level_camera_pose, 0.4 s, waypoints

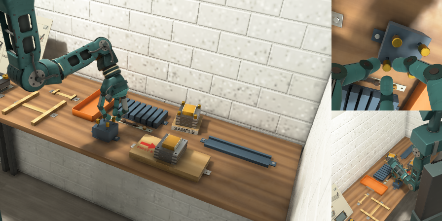R -120 713 1115, -1 100 0, -81 0 58, 20, tips 0 -19 152, 16 9 152, -16 9 152. Base. Camera 794, 5 52 85, 100 -9 0
R470678529499600500419500558020t500500500i500500500m500500500 B500500500

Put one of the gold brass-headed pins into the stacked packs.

R470680529500600500419500558020t500500499i501500500
